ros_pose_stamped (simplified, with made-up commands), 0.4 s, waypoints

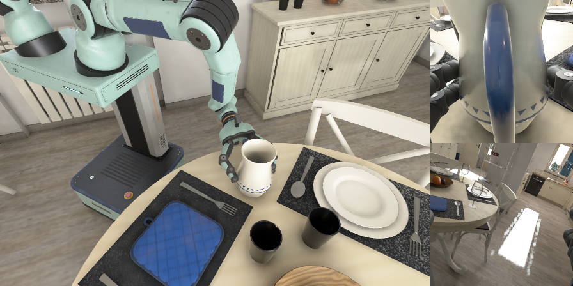R 469 -20 359, 42 90 -7, 87 -39 29, 152, tips 0 -92 177, 15 90 178, -15 90 178. L 152 777 63, 69 69 -21, 71 -70 0, 97, tips 0 63 176, 15 -54 178, -15 -59 178. Camera 592 874 620, -63 -32 -71, -45 89 0
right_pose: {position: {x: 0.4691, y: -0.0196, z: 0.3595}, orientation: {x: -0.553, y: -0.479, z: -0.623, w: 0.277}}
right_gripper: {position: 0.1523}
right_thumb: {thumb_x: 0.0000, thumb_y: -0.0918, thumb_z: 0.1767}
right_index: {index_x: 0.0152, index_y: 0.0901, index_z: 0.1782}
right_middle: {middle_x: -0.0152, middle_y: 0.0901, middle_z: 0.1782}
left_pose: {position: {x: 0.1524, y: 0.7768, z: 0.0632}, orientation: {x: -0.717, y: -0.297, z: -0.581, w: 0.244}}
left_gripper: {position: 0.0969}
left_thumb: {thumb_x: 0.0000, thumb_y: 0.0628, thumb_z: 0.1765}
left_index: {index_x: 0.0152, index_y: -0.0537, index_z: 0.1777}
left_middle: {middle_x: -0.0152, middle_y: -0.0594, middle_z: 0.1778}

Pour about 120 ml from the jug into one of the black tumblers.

right_pose: {position: {x: 0.4691, y: -0.0198, z: 0.3596}, orientation: {x: -0.553, y: -0.479, z: -0.623, w: 0.277}}
left_pose: {position: {x: 0.1527, y: 0.7765, z: 0.0632}, orientation: {x: -0.717, y: -0.297, z: -0.581, w: 0.244}}
left_gripper: {position: 0.0783}
left_thumb: {thumb_x: 0.0000, thumb_y: 0.0355, thumb_z: 0.1744}
left_index: {index_x: 0.0152, index_y: -0.0327, index_z: 0.1758}
left_middle: {middle_x: -0.0152, middle_y: -0.0370, middle_z: 0.1768}
